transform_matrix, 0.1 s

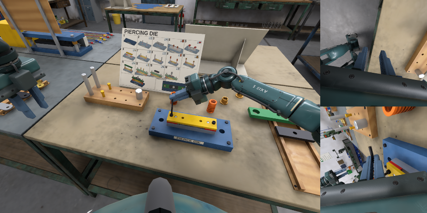R 561 -53 108, 7 86 -50, -4 -49 -87, 5. L 391 331 212, -1 1 -100, 96 -27 -1, 30. Base. Head 0 43. Camera 112 0 481, 73 0 -68, 0 -100 0
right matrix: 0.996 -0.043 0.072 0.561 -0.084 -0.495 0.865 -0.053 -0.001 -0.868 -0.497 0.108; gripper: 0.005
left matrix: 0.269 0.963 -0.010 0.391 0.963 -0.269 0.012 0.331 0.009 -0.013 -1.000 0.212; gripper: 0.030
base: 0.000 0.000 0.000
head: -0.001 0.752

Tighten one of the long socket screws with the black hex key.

right matrix: 0.996 -0.043 0.073 0.561 -0.084 -0.495 0.865 -0.053 -0.001 -0.868 -0.497 0.104; gripper: 0.000
